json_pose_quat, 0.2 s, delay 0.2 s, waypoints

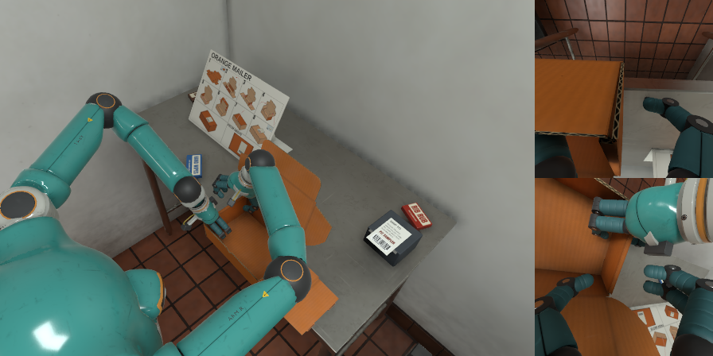R 496 123 125, -12 42 -90, -39 81 43, 64, tips 0 -49 134, 12 32 131, -12 32 131. L 450 144 13, 30 -4 -95, 3 100 -3, 48, tips 0 33 129, 12 -32 131, -12 -32 131. Base. Camera 114 -438 972, 46 49 -74, 74 -67 2
{"right": {"position": [0.496, 0.123, 0.125], "rotation": [0.013, 0.208, -0.952, -0.222], "gripper": 0.064, "thumb": [0.000, -0.049, 0.134], "index": [0.012, 0.032, 0.131], "middle": [-0.012, 0.032, 0.131]}, "left": {"position": [0.450, 0.144, 0.013], "rotation": [0.151, 0.012, 0.988, -0.017], "gripper": 0.048, "thumb": [0.000, 0.033, 0.129], "index": [0.012, -0.032, 0.131], "middle": [-0.012, -0.032, 0.131]}, "base": [0.000, 0.000, 0.000]}

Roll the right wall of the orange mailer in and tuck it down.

{"right": {"position": [0.475, 0.009, 0.148], "rotation": [0.019, 0.158, -0.960, -0.231], "gripper": 0.049, "thumb": [0.000, -0.034, 0.130], "index": [0.012, 0.033, 0.131]}, "left": {"position": [0.448, 0.142, 0.066], "rotation": [0.147, 0.012, 0.989, -0.023], "gripper": 0.047, "thumb": [0.000, 0.032, 0.129], "index": [0.012, -0.033, 0.131], "middle": [-0.012, -0.032, 0.130]}}
